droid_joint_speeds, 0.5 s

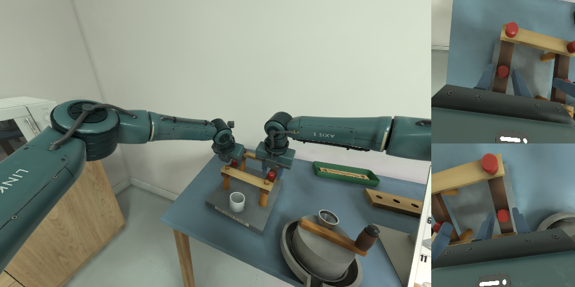R joints 108 26 -111 80 -87 77 -98, 580 -159 126, 23 -12 -97, -48 -88 -1, 40. L joints 107 6 -119 66 99 -42 32, 652 -26 128, 51 -28 -82, -49 -87 -1, 40. Torso joints 278. Base. Camera 121 7 475, 89 7 -45, 8 -100 0

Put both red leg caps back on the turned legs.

[0.00, 0.00, 0.00, 0.00, 0.00, 0.00, 0.00, 1.00, -0.01, 0.00, 0.01, -0.02, 0.01, -0.01, -0.02, 1.00, 0.000, 0.000, 0.000, 0.000]
